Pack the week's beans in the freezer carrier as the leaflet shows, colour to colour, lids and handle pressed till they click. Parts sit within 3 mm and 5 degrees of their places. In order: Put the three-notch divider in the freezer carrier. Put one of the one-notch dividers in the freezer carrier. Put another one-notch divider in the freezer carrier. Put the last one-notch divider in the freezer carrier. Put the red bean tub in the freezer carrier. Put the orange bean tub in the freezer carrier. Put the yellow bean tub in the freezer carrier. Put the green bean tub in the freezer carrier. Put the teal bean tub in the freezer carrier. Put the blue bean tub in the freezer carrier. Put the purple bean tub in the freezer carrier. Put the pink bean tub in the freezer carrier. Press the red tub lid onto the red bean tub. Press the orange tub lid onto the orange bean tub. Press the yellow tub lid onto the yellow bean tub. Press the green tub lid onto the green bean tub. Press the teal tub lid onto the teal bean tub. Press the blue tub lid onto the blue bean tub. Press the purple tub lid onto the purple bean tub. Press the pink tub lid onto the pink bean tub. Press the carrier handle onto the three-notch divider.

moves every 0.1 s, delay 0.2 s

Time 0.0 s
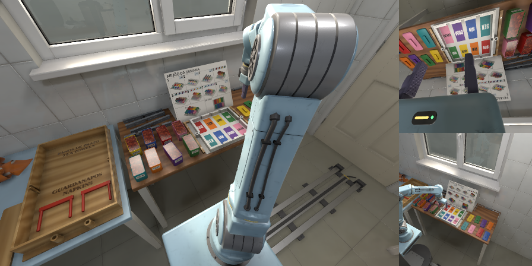C546 R546584382500600500411500454072e531519303

hold
B500505500
B500518500
B500532500
B500539500
B500533500
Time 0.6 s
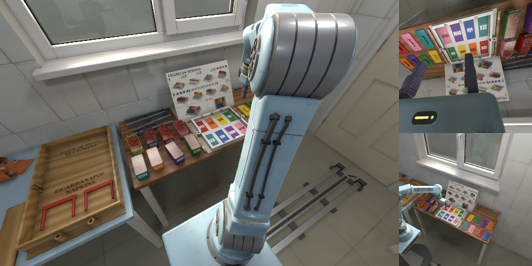C546 R546584382500600500411500454072e532519304

B500519500
hold
hold
hold
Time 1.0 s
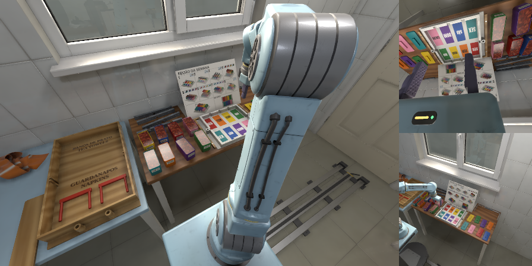C546 R546584382500600500411501454072e532519304

hold
hold
R499500501
R494501503500503500500
R488503505500506500500
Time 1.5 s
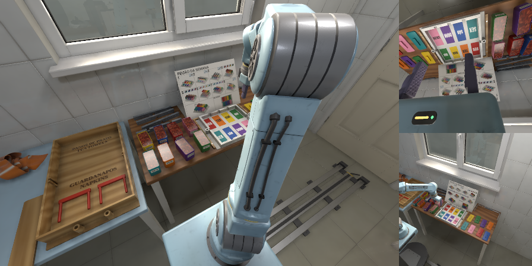C546 R546584382500600500411500454072e531519303

R478509510500510500500
R470516514500513500460
R464523517500516500460
R462525517500518500460
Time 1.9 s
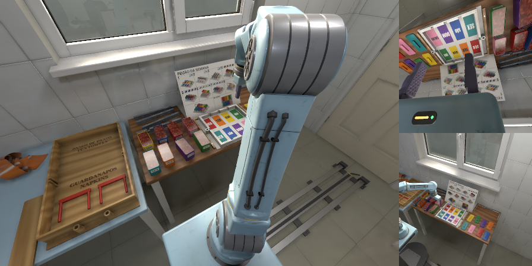C546 R539587386500600500406500465072e530520306

R460527518500518500460
R460527518500518500471
R461527518500518500500
R462527518500518500500
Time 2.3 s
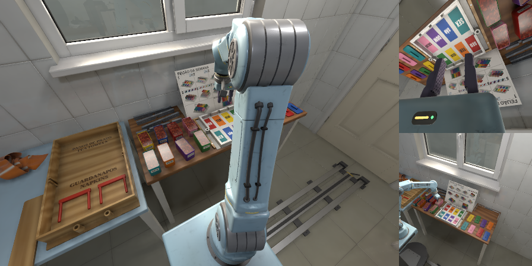C546 R522598393501600500400501490028e526522315

R461528518500518500500
R461527518500518500500
R461526517501518501500
R461526517501518501500
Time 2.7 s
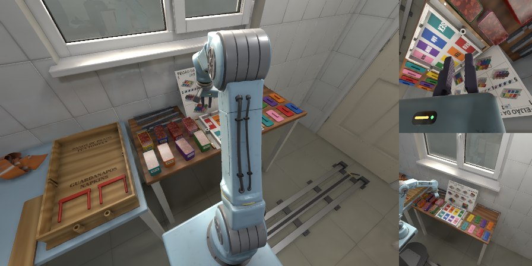C546 R505610401501600500402501518020e519528326

R461526517500518500500
R462526517500518500500
R462525517500518500500
R463524517500518500500
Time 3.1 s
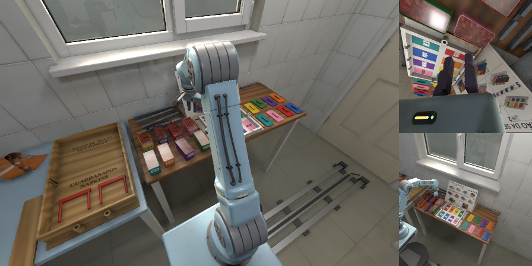C546 R488621409500600500410500544020e508536336

R462525517500518500500
R461526516500518500500
R463525516501518500500
R463527517501518501500
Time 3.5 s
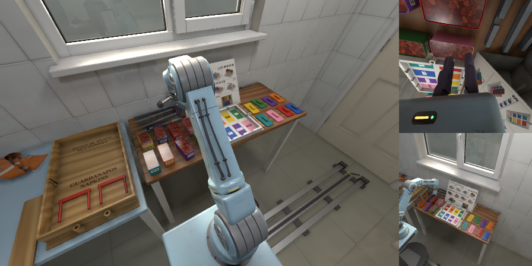C546 R472632417501600499425501567020e496547345

R463528516500517501500
R466528515500516500500
R474525512500512500500
R483521507500508500500
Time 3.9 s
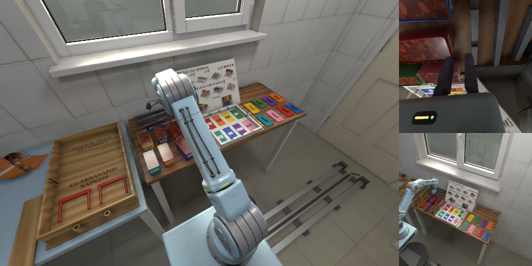C546 R456644424500600500446500584020e484562352

R493512504
hold
R500500500501500501500
hold
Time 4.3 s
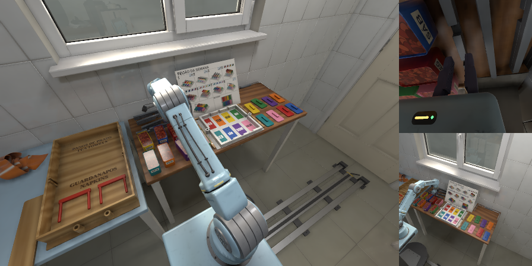C546 R449651427501600499455501589020e478573356

hold
R500508501
R500517501
R500522501
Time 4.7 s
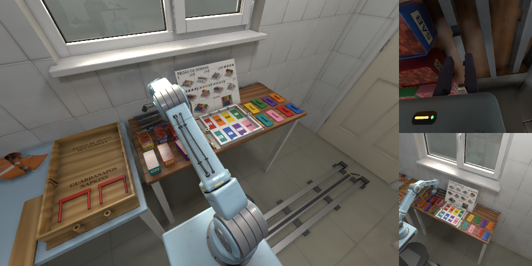C546 R449651427500600500455500589020e478573356

R500520500
R500515500
R500510500500500500480
R501504499
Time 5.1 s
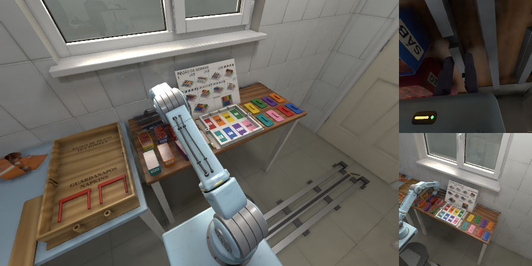C546 R449660427500600500455500589020e478577358

R502501498
R501500498
hold
hold
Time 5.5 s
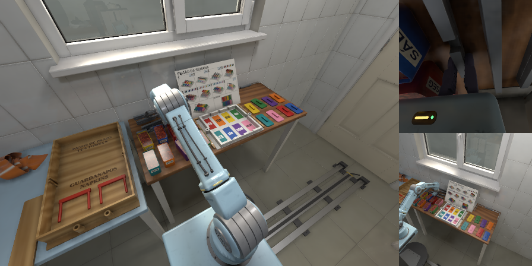C546 R449662427500600500455500589013e477577358

hold
R501483500
R503467499
R513459498499500500500
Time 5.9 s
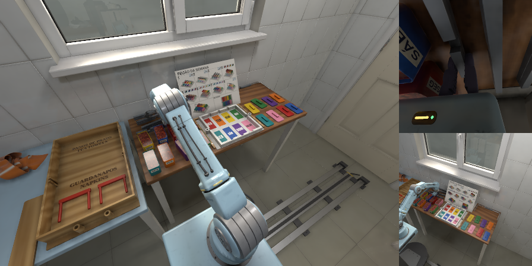C546 R450661426500600500454500589013e477577358

R525462499498500499500
R539469500497500499500
R548480499497500499500
R553491500496500498500
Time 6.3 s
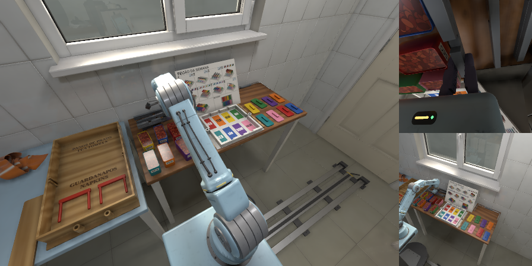C546 R457644426500600499454501589013e482567355

R554497500496500498500
R554501500496500498500
R555501500496500499500
R554502502497500499500
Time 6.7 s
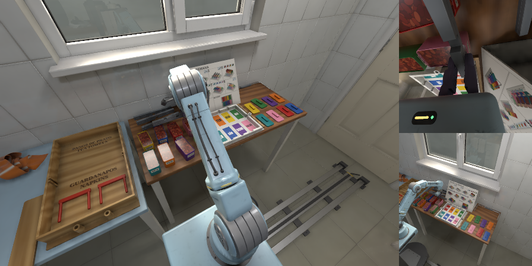C546 R481641426503600493454507589013e493560355

R556502503497500498500
R556502503497500498500e530500509
R554503504497501499500e530503510
R555502506497501499500
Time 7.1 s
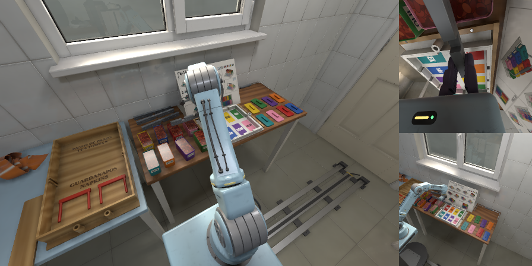C546 R505642426505599488455513588013e504558358

R554502506497500499500
R554503507497500499500
R554504507497500499500
R552507507498500499500
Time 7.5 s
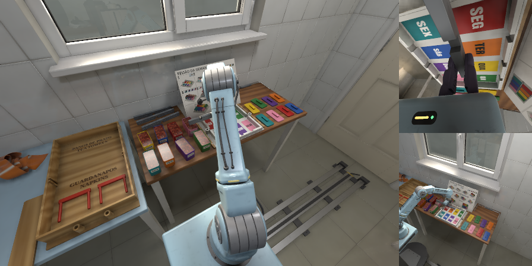C546 R529643428506598484455517588013e516560362

R548510506498500499500
R536513505
R524515504499500499500
R511510502
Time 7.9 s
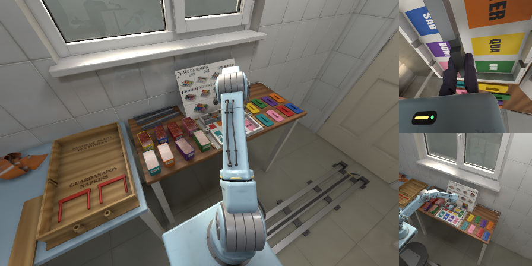C546 R550646431507598480455521587013e528566367

hold
R500500499
hold
R500501500
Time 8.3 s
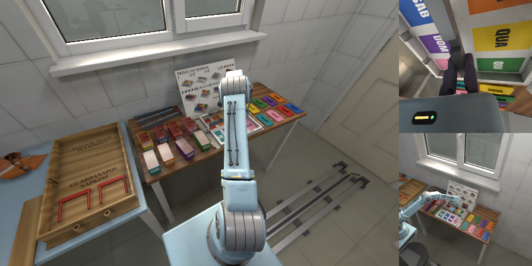C546 R555649432508598479456522587013e531570369

R502504501
R503508501
R500509499
R496507498
R496505498
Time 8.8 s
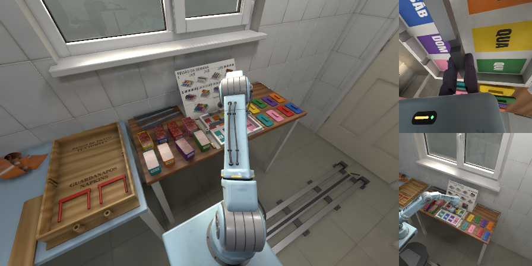C546 R555651432508598479456522587013e532571370

R499504500
R503502501
R504502502500500499500
R503503501
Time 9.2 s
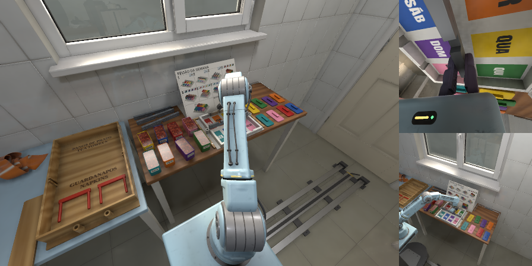C546 R554654431509598480456522587013e531571370

R501503501501500499500
R500503501503500500500
R499504502505500501500
R500506502509500503500
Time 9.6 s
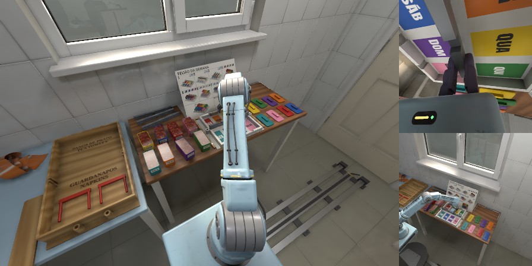C546 R555654432510597480456522587013e531572370

R500506501512500507500
R500505500511500505500
R500506500508501503500
R500509500505501502500
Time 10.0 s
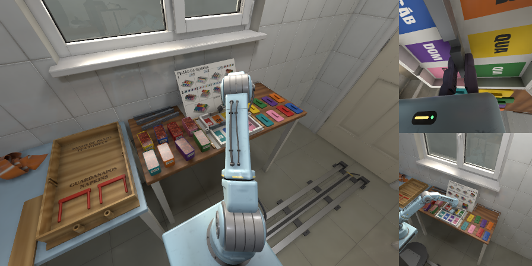C546 R555656432504600492455509589013e533567367

R500510499503500502500
R500507500501500501500
R500502500
hold
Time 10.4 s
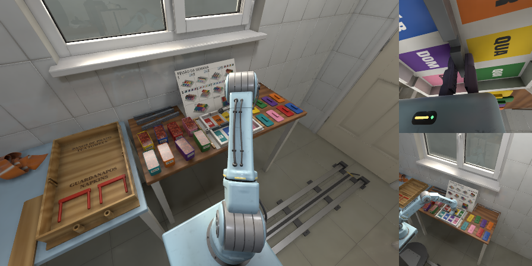C546 R555660432501600501455500589013e535565366

hold
R500501500500500499511
hold
hold
hold
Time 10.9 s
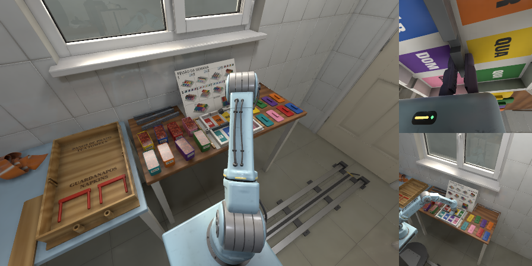C546 R555660432500600500455500589013e535565366

R499494500
R496484500
R486477499
R473478497500499500500
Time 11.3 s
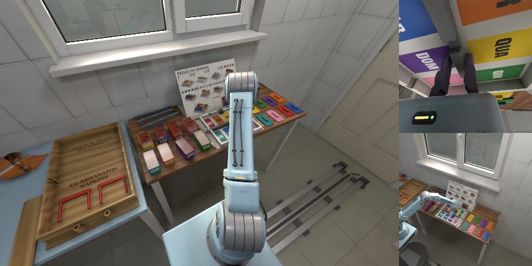C546 R555659432501600500455500589024e535565366

R461482494500498501496
R454486493500498501500
R452490492500498500500
R450493493500498500500
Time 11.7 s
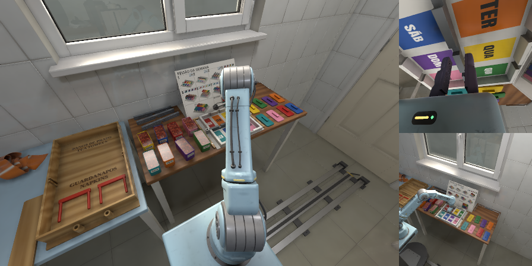C546 R544650431500600501454500589023e529558362

R450495494499498500500
R449495497499498500500
R448495499500498500500
R450495501500498500500
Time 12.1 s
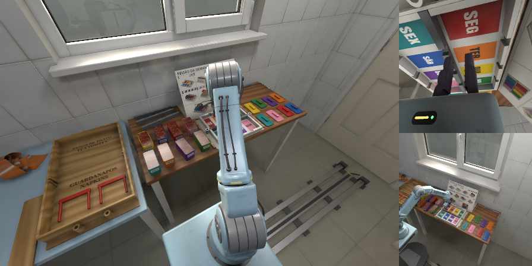C546 R523647428500600501451500587020e517554358

R450496503500498500500
R450497506500498500500
R451496508500498500500
R450496509500498501500
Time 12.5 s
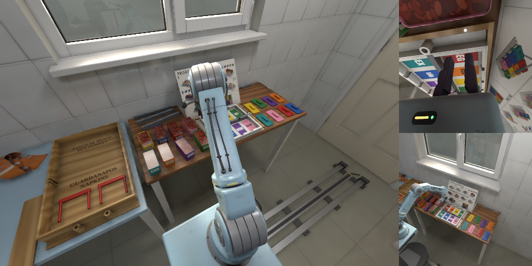C546 R500645428501600500448500586020e505556357

R450496510500498501500
R452497511
R451499513500498500500
R452501513
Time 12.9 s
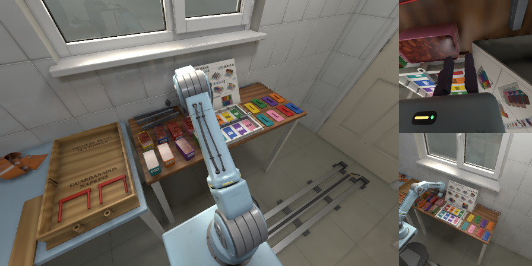C546 R479643432500600500446500584020e495563358

R455505512500498500500
R462509510
R470511509500499501500
R477514506
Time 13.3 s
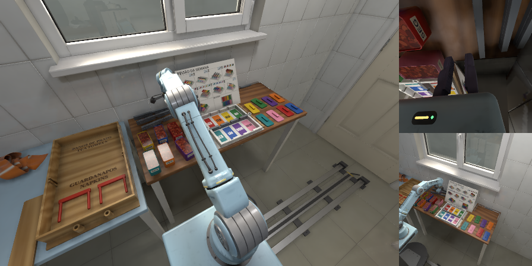C546 R457643438501600500444500583020e485578363

R486518504
R494513502
hold
R500500500
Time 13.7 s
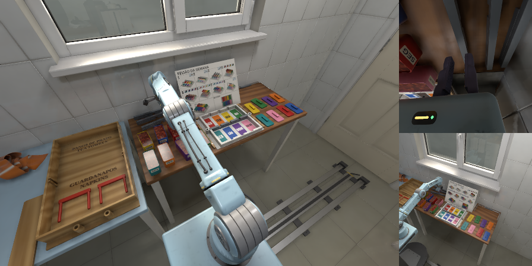C546 R447649440500600500443500582020e481594367

hold
hold
hold
R498509499
R497519498
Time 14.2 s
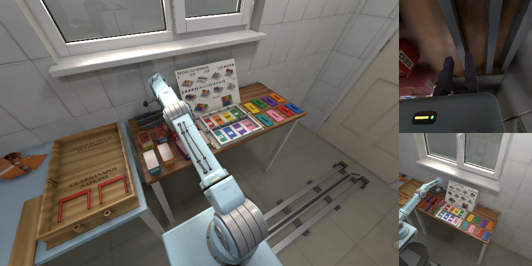C546 R447651441500600500443500582020e481595367

R498524499
R500521500
R500515500
R500509500500500500480
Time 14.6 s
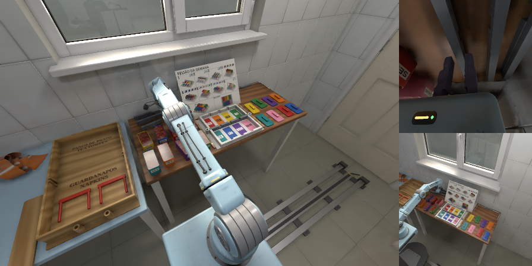C546 R446657440500600500443500582020e480597367

R500504499
R501501498
R501500498
hold
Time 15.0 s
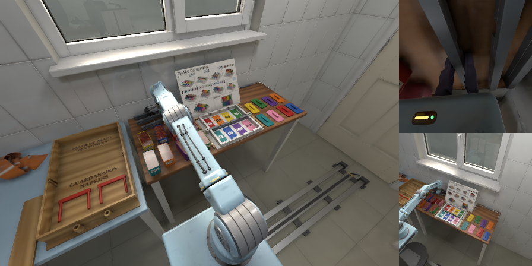C546 R446662440500600500443500582014e480599367

hold
hold
hold
hold
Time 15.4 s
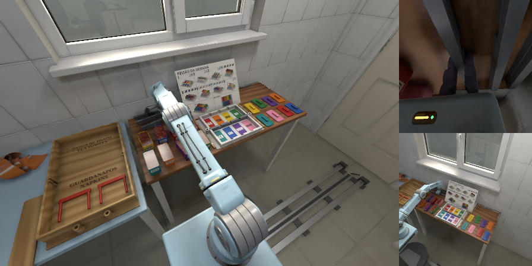C546 R446662440500600500443500582013e479597367

R500487500
R500475500
R501473498
R502481496
R507483489500499500500
